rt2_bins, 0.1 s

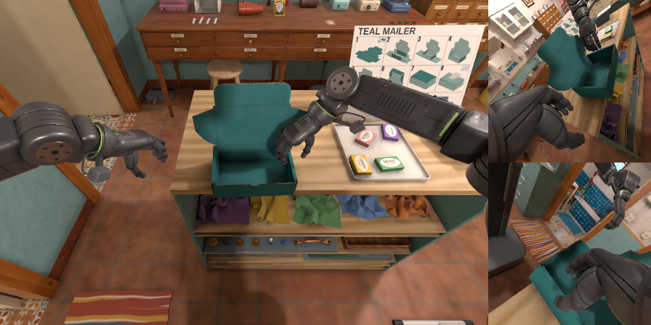R 522 -128 929, 0 0 -100, -32 95 0, 42, tips 13 12 104, 17 67 105, 3 67 106, -11 67 102, -23 68 92. L 451 203 982, 6 -5 -100, -79 61 -7, 41, tips 12 -12 104, 18 -66 106, 3 -66 105, -11 -67 102, -23 -68 92. Base. Head 0 50. Camera 131 1 1376, 64 0 -77, 0 -100 0

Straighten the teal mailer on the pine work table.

0 128 128 110 135 130 124 122 128 128 128 128 128 128 128 128 128 128 128 128 128 128 128 128 128 128 128 128 128 125 128 128 128 128 128 128 128 128 128 128 128 128 128 128 128 128 128 128 128 128
